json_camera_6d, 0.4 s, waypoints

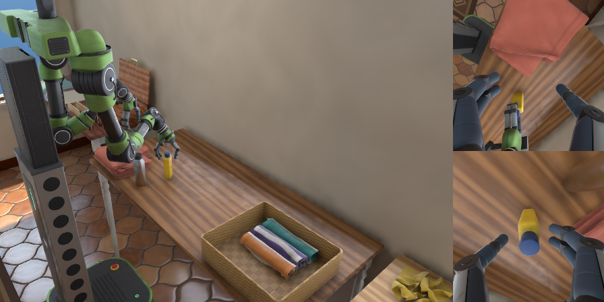R -312 27 1998, -1 88 48, -100 -4 6, 66, tips 0 -42 146, 12 41 146, -12 41 146. L -502 -150 2018, 1 85 52, 37 -49 79, 91, tips 0 55 146, 12 -54 147, -12 -53 147. Base. Camera 1920, 1 -88 -48
{"right": {"position": [-0.312, 0.027, 1.998], "rotation": [-0.075, 0.480, -0.874, -0.997, -0.045, 0.061], "gripper": 0.066, "thumb": [0.000, -0.042, 0.146], "index": [0.012, 0.041, 0.146], "middle": [-0.012, 0.041, 0.146]}, "left": {"position": [-0.502, -0.150, 2.018], "rotation": [-0.931, -0.183, 0.317, 0.366, -0.489, 0.792], "gripper": 0.091, "thumb": [0.000, 0.055, 0.146], "index": [0.012, -0.054, 0.147], "middle": [-0.012, -0.053, 0.147]}, "base": [0.000, 0.000, 0.000]}

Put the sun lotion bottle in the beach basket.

{"right": {"position": [-0.312, 0.048, 2.010], "rotation": [-0.074, 0.482, -0.873, -0.997, -0.044, 0.060], "gripper": 0.066, "thumb": [0.000, -0.042, 0.145], "index": [0.012, 0.041, 0.146], "middle": [-0.012, 0.041, 0.146]}, "left": {"position": [-0.502, -0.150, 2.018], "rotation": [-0.929, -0.186, 0.321, 0.371, -0.489, 0.789], "gripper": 0.092, "thumb": [0.000, 0.055, 0.145], "index": [0.012, -0.054, 0.147], "middle": [-0.012, -0.054, 0.146]}, "base": [0.000, 0.000, 0.000]}
